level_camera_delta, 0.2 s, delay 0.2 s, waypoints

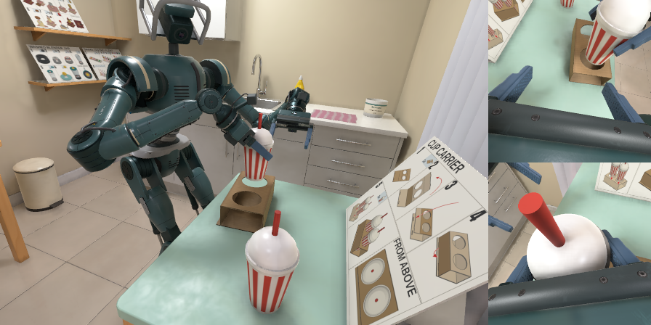R 70 251 686, 74 65 17, 23 0 -97, 90. L 164 255 791, -24 59 -77, -95 1 31, 110. Base. Camera 416, 3 40 92, 100 -7 0

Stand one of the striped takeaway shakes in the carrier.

R500530500500500500490 L500499501500499500500 B500500500
